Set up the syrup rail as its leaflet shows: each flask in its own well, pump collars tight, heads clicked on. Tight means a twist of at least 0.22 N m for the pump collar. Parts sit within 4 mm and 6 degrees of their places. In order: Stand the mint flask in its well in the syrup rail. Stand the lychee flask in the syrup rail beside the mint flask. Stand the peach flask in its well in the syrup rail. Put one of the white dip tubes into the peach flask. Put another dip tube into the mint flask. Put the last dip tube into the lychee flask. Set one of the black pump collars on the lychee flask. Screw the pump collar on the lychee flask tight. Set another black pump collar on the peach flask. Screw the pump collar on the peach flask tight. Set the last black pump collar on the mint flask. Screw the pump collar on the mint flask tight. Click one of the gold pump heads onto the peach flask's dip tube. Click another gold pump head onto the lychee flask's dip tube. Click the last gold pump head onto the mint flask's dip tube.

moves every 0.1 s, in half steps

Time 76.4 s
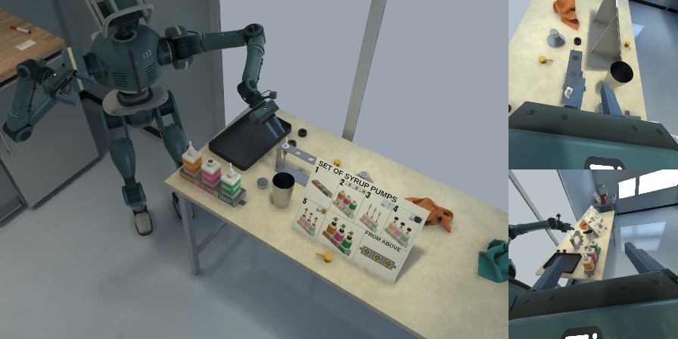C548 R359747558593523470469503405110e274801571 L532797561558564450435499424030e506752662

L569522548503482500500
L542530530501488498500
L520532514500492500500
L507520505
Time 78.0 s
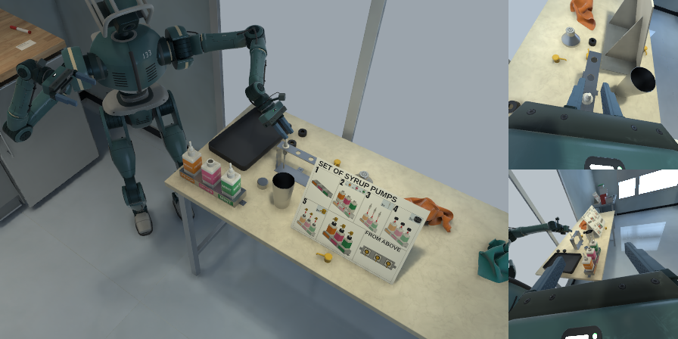C548 R359747558593523470469503405110e274801571 L540805567562564455442500419030e507756665

L500550503
L500538500
L500522500
L500508500
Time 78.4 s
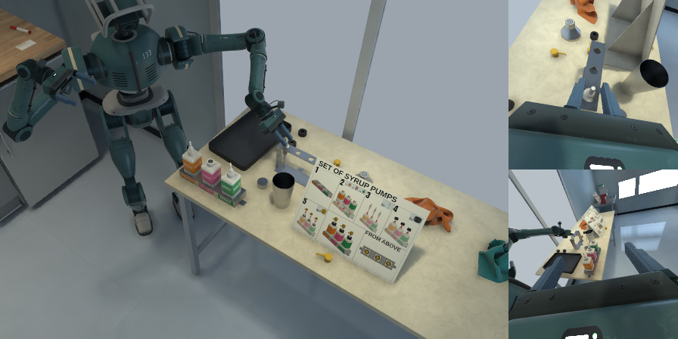C548 R359747558593523470469503405110e274801571 L540813567562564456442500419030e507758664

hold
L500500500500500500476
hold
hold
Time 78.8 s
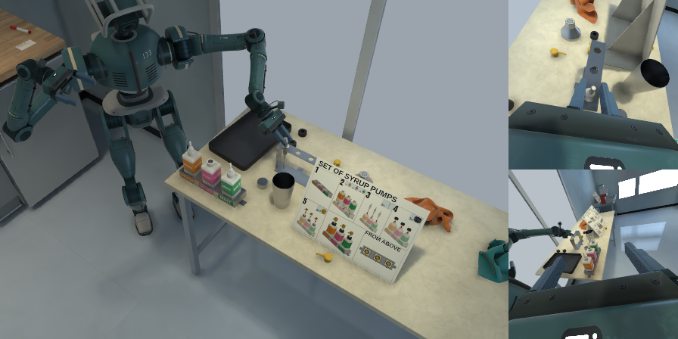C548 R359747558593523470469503405110e274801571 L540814567562564456442500419020e507759664

hold
hold
hold
hold
hold
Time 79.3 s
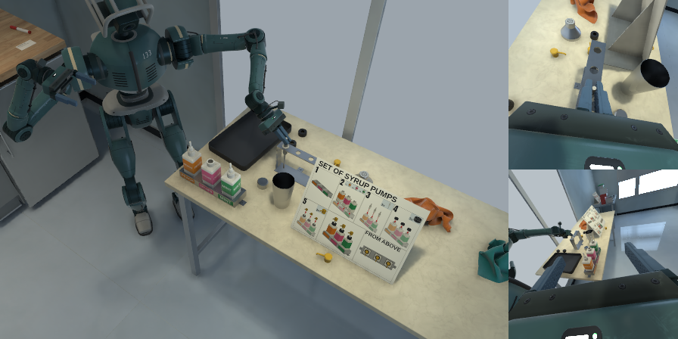C548 R359747558593523470469503405110e274801571 L540814567562564456442500419006e507758664

L500478500
L498454499
L498430499
L500414500
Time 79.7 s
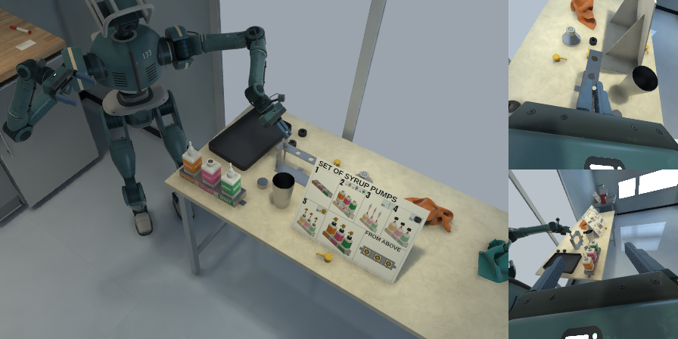C548 R359747558593523470469503405110e274801571 L540805567563564456442501419006e507757666

L500402500
L500398500
L495398497500504500500
L483402493500508500500
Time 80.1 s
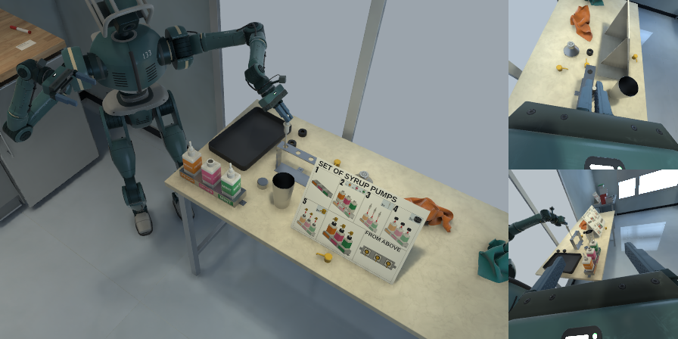C548 R359747558593523470469503405110e274801571 L539781567562564454440501420006e506753667

L453426484500512500500e495472494
L420454471500518500500e495476489
L402478465500520500500e495480482
L399490466500520500500e495482479
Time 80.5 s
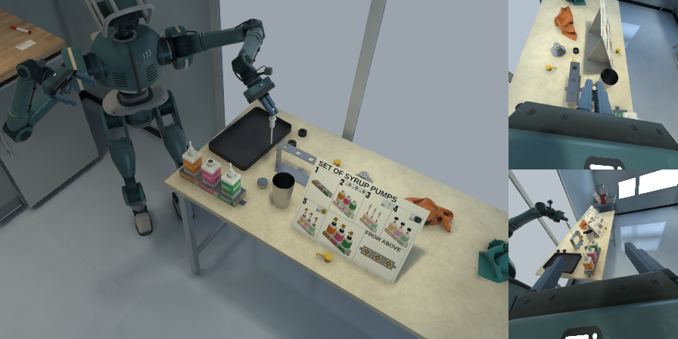C548 R359747558593523470469503405110e274801571 L521772561555564447430501428006e505748664

L399494466500520500500e494480474
L397494466500522500500e494480471
L395496465500522500500e493480468
L397496466500522500500e489478460
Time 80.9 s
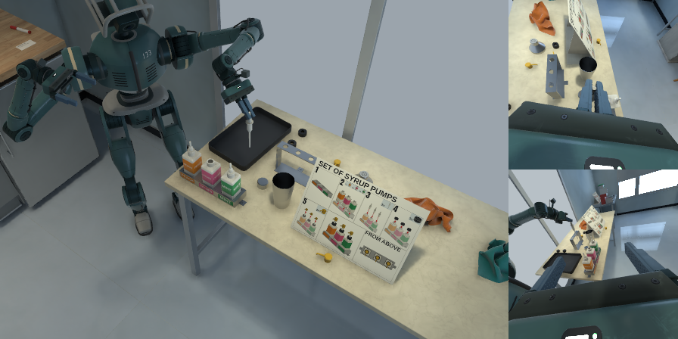C548 R359747558593523470469503405110e274801571 L499771554547564439420501440006e503743658

L397494466500522503500e486476458
L397494466500522503500e483476454
L397496466500520500500e481476450
L398500467500520500500e480478449
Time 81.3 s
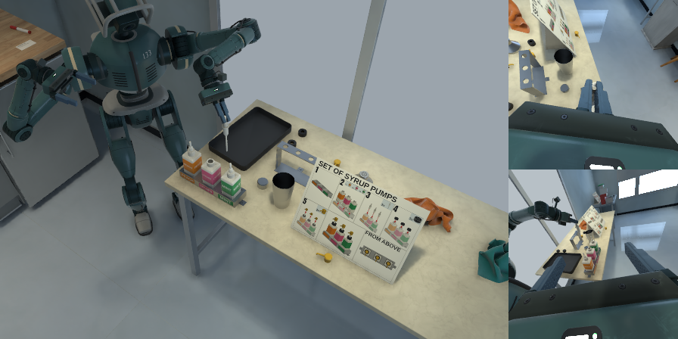C548 R359747558593523470469503405110e274801571 L480770548537564433412501452006e500738648

L410510471500520500500e481484455
L429518476500516500500
L456528486500512500500
L479528492500508500500
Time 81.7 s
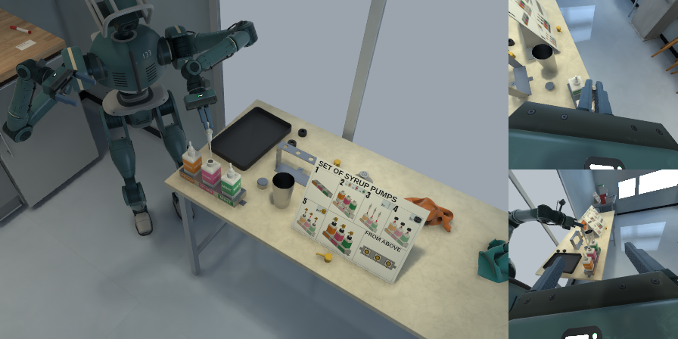C548 R359747558593523470469503405110e274801571 L464773544529565430407501462006e496736640

L494520498
hold
hold
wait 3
L502498501
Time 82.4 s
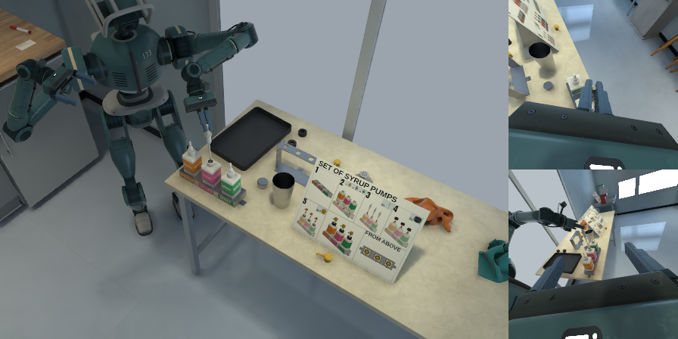C548 R359747558593523470469503405110e274801571 L463776543528565429407501464006e497737639

hold
hold
hold
L500512500499500502500
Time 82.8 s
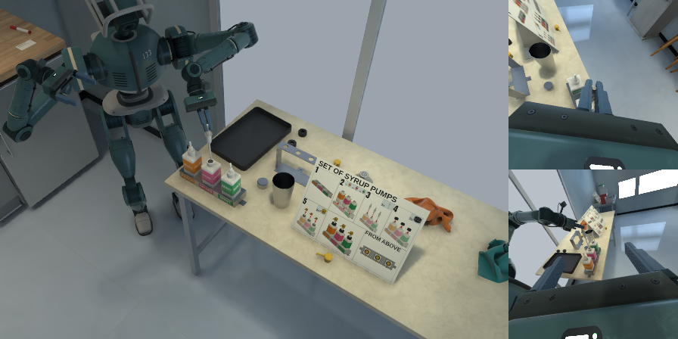C548 R359747558593523470469503405110e274801571 L463776543528564429407501464006e497737640

L502528501498500503500
L502548501
L500562500
L500574500e505526489
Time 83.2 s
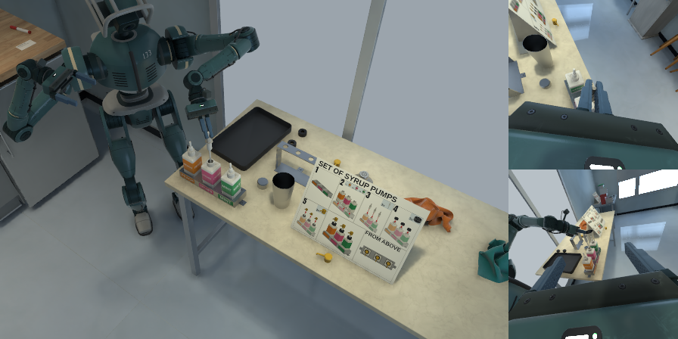C548 R359747558593523470469503405110e274801571 L463787543527564428407499464006e498742639

L500578500e507526490
L500570500
L500556500
L500546500
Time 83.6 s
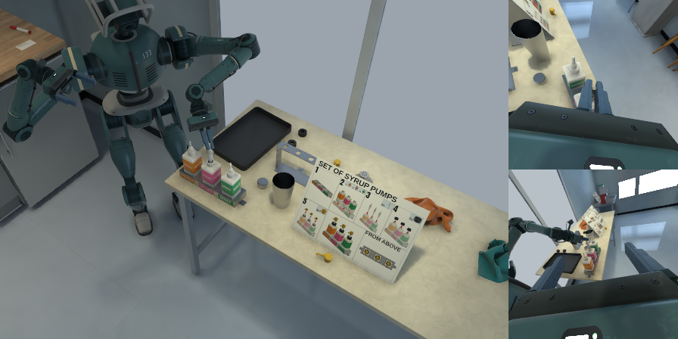C548 R359747558593523470469503405110e274801571 L463801543527564428407499464006e499748636

L500542500
L502540501
L502538501
L499534502e499512492
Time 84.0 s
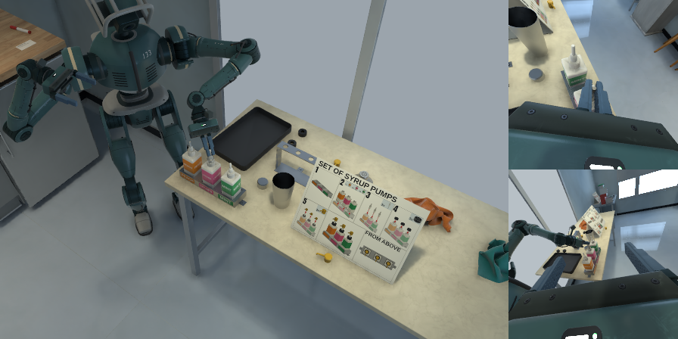C548 R359747558593523470469503405110e274801571 L464808543527564428407499464006e500752634

L499526502e499506494
L500514500
hold
hold
hold
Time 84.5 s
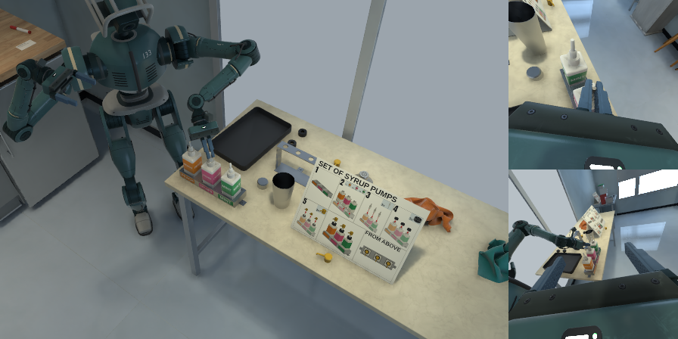C548 R359747558593523470469503405110e274801571 L463811543527564428407499464006e499753634

L500502500500500500519
L500496500
L500476500
L504452501
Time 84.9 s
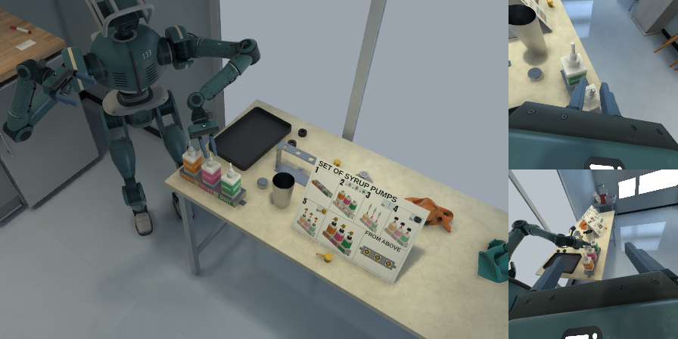C548 R359747558593523470469503405110e274801571 L463808543527564428407499464025e499753634

L525446513505494506500
L550456526510488510530e513474551
L575486536514486512500e518490562
L589516543514484515500e520512565
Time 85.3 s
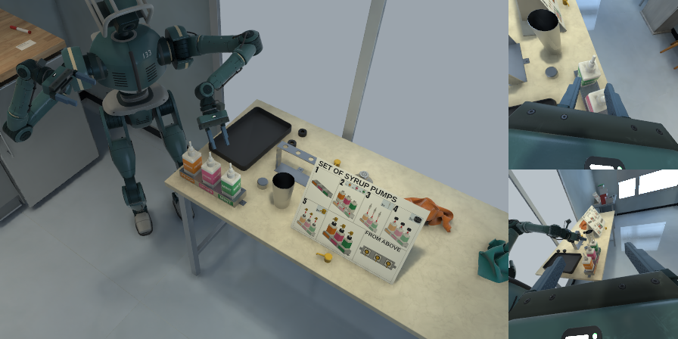C548 R359747558593523470469503405110e274801571 L476802549528571436410496456048e502749644

L595532550514482515500e519518567
L595534553514482515500
L591534555515484513500
L592534557515482513500
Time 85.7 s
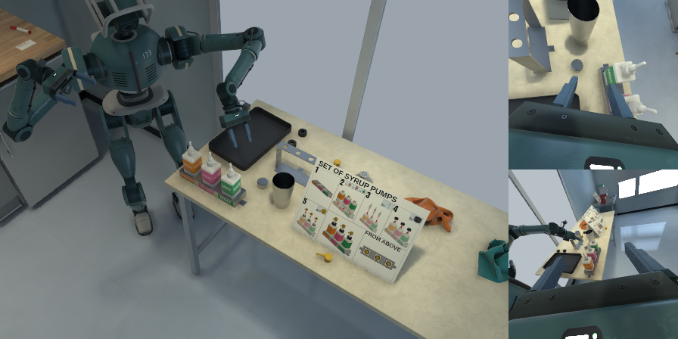C548 R359747558593523470469503405110e274801571 L496809560527581447417492444055e506753658

L589534561515482513500
L588534562515482513500
L585534563514482515500e500514544
L584534564514482515500
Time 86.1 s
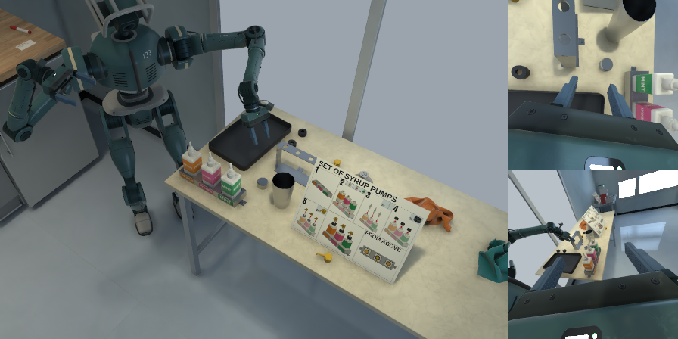C548 R359747558593523470469503405110e274801571 L515816573524588460426490433055e507758669

L582532568515484513500
L580532571515484513500
L578532573515482513500
L577532574515482513500
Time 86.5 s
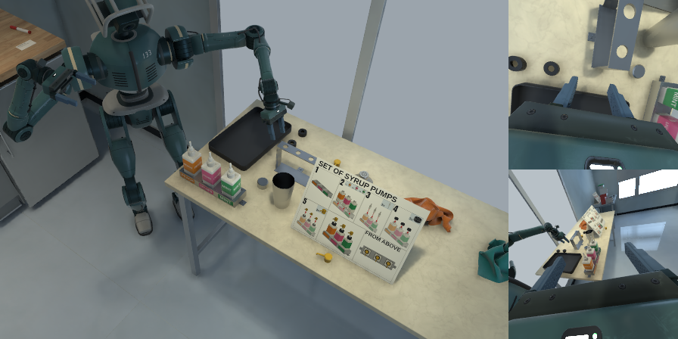C548 R359747558593523470469503405110e274801571 L531823586520594471435491424055e506761676

L575532575514482515500
L572532578514482515500
L570530581515484513500
L568530580515484513500
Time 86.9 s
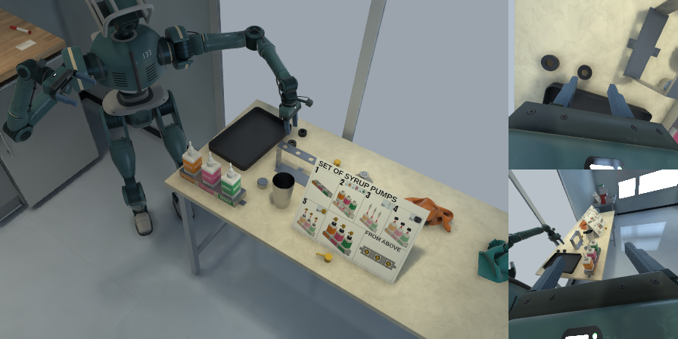C548 R359747558593523470469503405110e274801571 L548830605511598486447494415055e506764678

L565530581515482513500e500496486
L563532581515482513500
L555536571514484512500
L541546556512488511500
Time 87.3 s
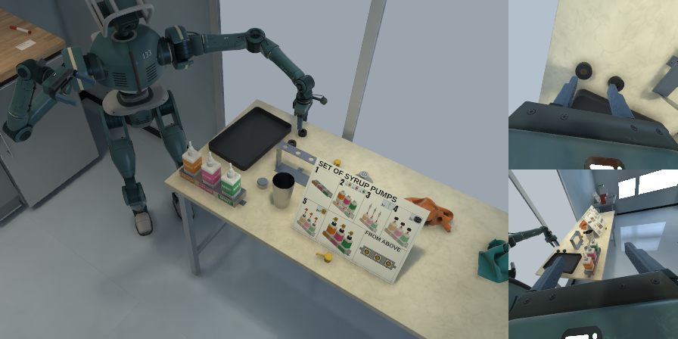C548 R359747558593523470469503405110e274801571 L561838621502600497459498409055e507764673

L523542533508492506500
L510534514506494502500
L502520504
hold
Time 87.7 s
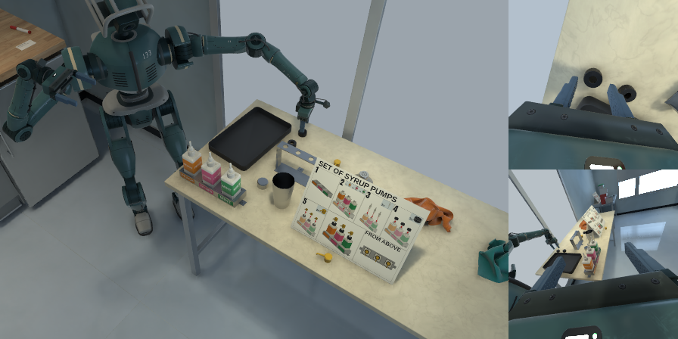C548 R359747558593523470469503405110e274801571 L563845624500600500462500408055e507766668

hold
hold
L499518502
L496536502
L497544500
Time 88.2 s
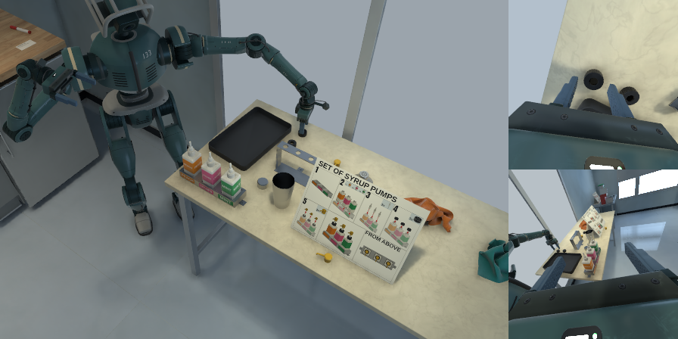C548 R359747558593523470469503405110e274801571 L563848624500600500462501408055e507767668

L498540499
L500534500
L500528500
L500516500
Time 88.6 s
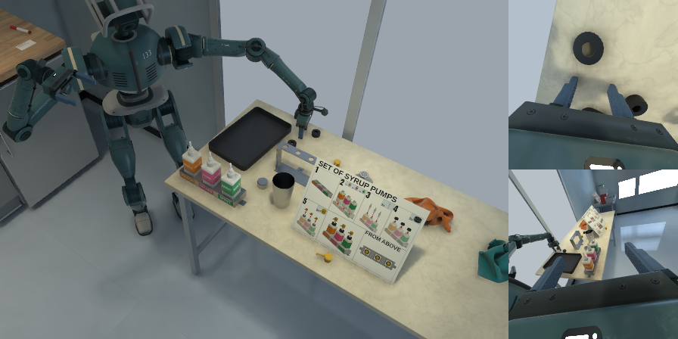C548 R359747558593523470469503405110e274801571 L563856624500600500462500408055e507770665

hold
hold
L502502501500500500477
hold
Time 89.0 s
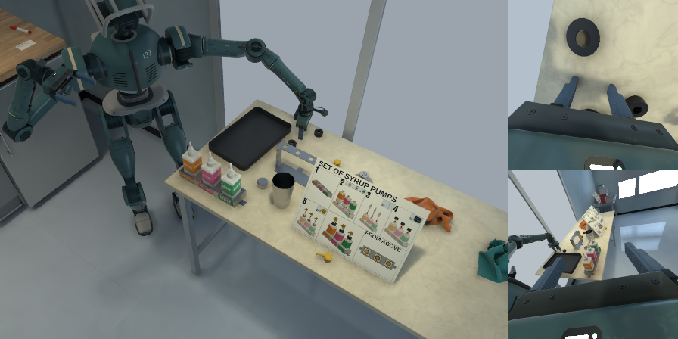C548 R359747558593523470469503405110e274801571 L562856624500600500462500408050e507771665

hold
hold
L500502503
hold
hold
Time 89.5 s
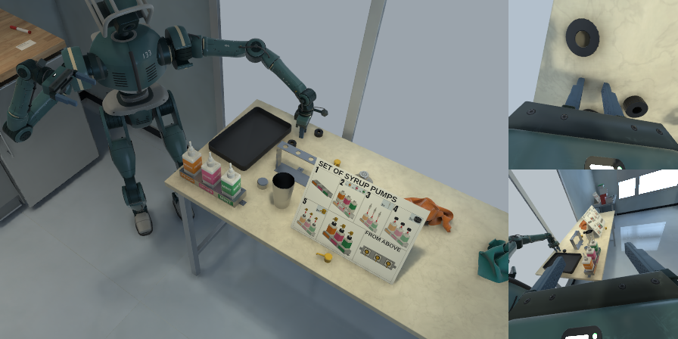C548 R359747558593523470469503405110e274801571 L563856624500600500462500408033e507771665

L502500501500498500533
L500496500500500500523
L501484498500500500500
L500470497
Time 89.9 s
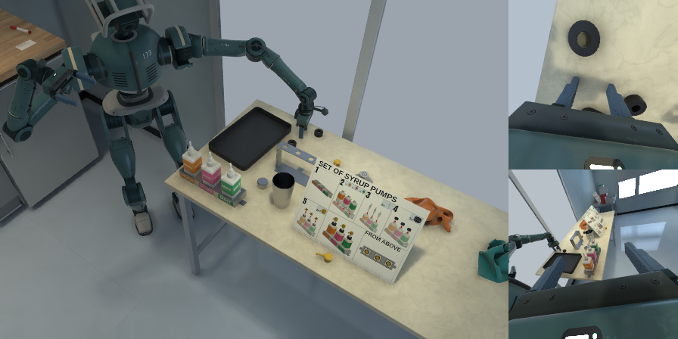C548 R359747558593523470469503405110e274801571 L563854624500600500462500407055e507770665

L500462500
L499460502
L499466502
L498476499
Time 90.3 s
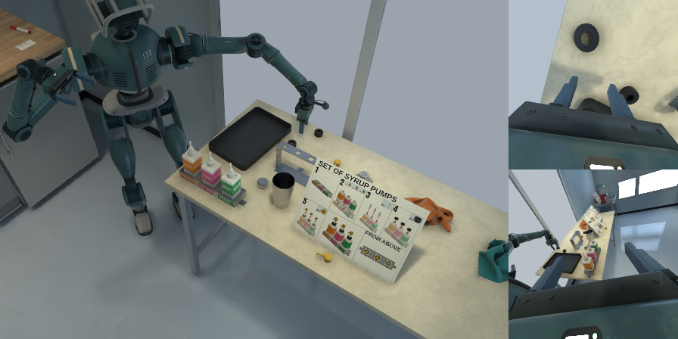C548 R359747558593523470469503405110e274801571 L563846624500600499462500407056e507767669

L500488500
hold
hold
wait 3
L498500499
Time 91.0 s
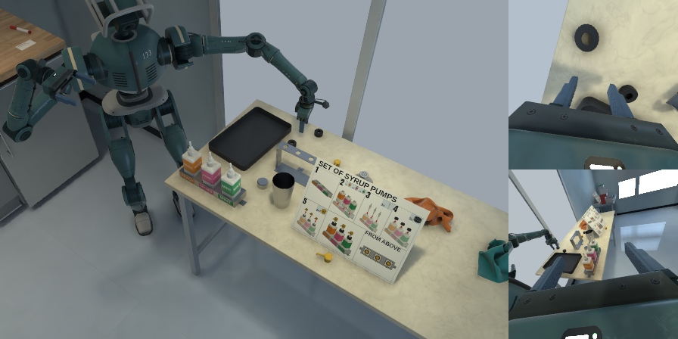C548 R359747558593523470469503405110e274801571 L563845624500600500462500407056e507767670

hold
hold
hold
B504502500
B515508500
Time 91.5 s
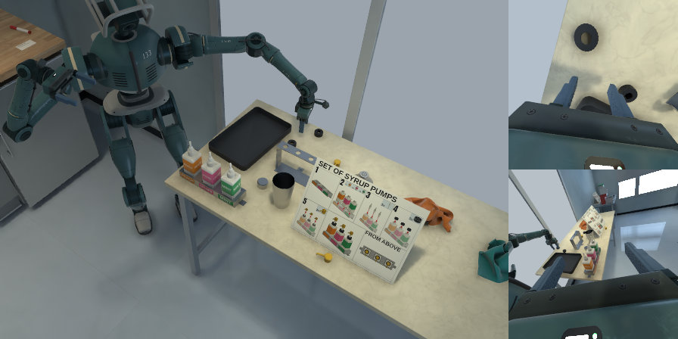C548 R359747558593523470469503405110e275801571 L562845624500600500462500407056e508767669

B528516501
L504506498502500501500 B536520501
B534519501
B524513501
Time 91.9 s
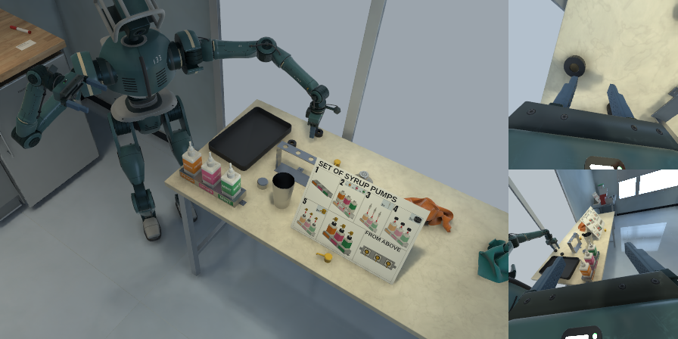C548 R370747549593523470469503405110e287801561 L574846616500600500462500407056e519767660

hold
hold
L497496500
hold
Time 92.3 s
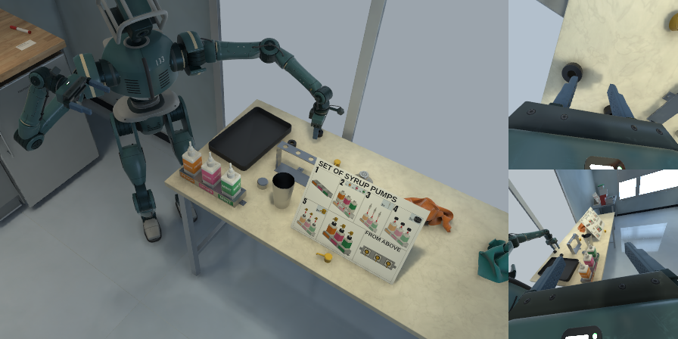C548 R373747547593523470469503405110e289801560 L577845614500600500463500407056e522767659

hold
hold
hold
L508490516500510500500
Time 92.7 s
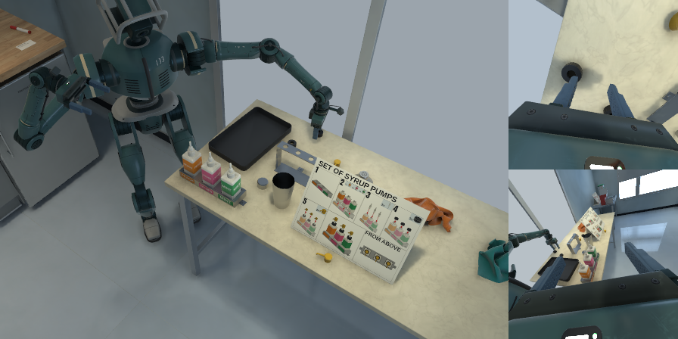C548 R373747547593523470469503405110e289801560 L577845614500600500463500407056e521767659

L517482534500520500500
L524482546500526500500
L522492545500526500500
L515510530500520500500
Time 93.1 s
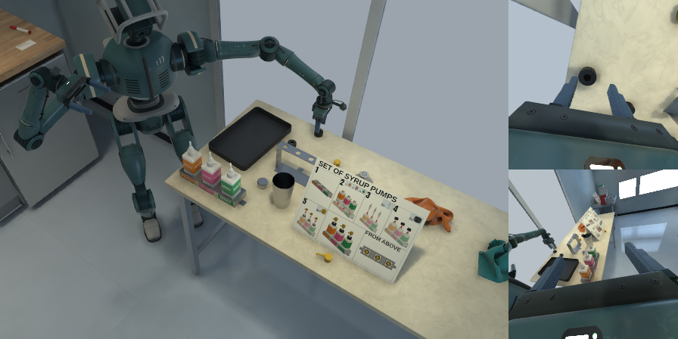C548 R374747547593523470469503405110e289801560 L581842622500600500447500415056e521767662

L508520513500514500500
L502516501
hold
hold
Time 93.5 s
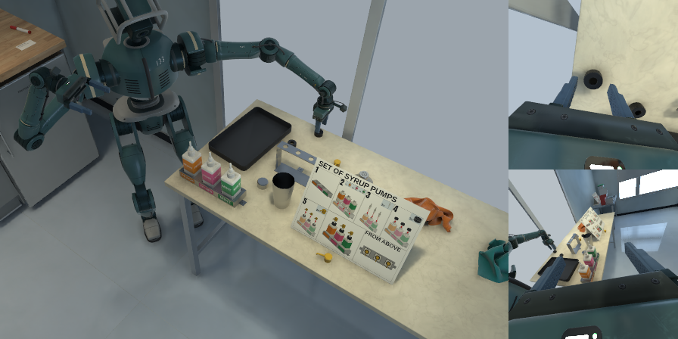C548 R374747547593523470469503405110e289801560 L582845623500600500442500418056e521768661

hold
L498524503
L495546504
L496552502
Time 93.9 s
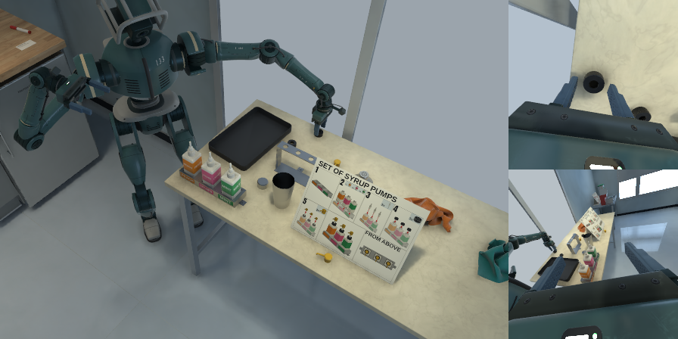C548 R374747547593523470469503405110e289801560 L582852624500600500442500418056e521769661

L500544500
L500524500
L500508500
hold
L500500500500500500477
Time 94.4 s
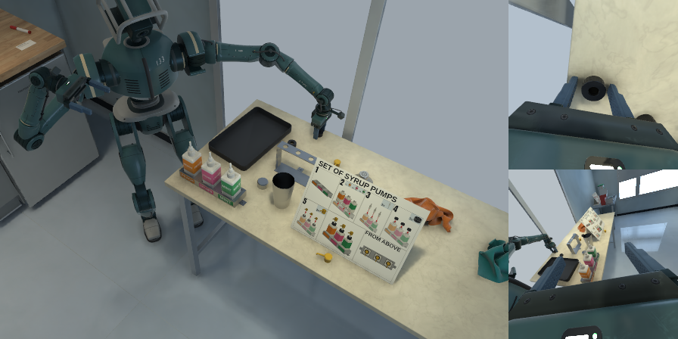C548 R374747547593523470469503405110e289801560 L582856624500600500442500418056e521772658

hold
hold
hold
hold
